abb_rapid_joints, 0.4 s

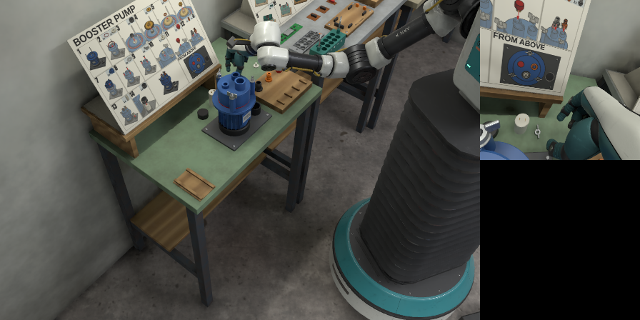R joints 34 21 79 -14 -89 77, 565 -475 903, 25 5 -97, 14 -99 -1, 19, tips 15 24 124, 15 71 125, 7 43 74, -10 41 66, -21 39 60. Torso joints 333. Base. Camera 933 649 1898, -21 -60 -77, -94 33 0
MoveAbsJ [34.3,20.8,79.3,-13.7,-89.1,77.2], vmax, fine, tool0;
g_MoveTo 18.7;
Set_thumb [14.9,23.5,124.0];
Set_index [14.9,70.9,125.1];
Set_middle [6.7,43.4,74.4];
Set_ring [-9.6,40.7,66.1];
Set_little [-21.0,39.4,59.9];
Set_torso [332.6];
Set_base [0.0,0.0,0.0];

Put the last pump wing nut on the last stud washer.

MoveAbsJ [31.3,21.1,81.0,-12.7,-88.2,78.6], vmax, fine, tool0;
g_MoveTo 12.8;
Set_thumb [14.9,27.5,124.0];
Set_index [14.9,66.9,125.1];
Set_middle [6.6,43.4,74.5];
Set_little [-20.8,39.4,60.0];
Set_base [-0.2,0.0,0.0];
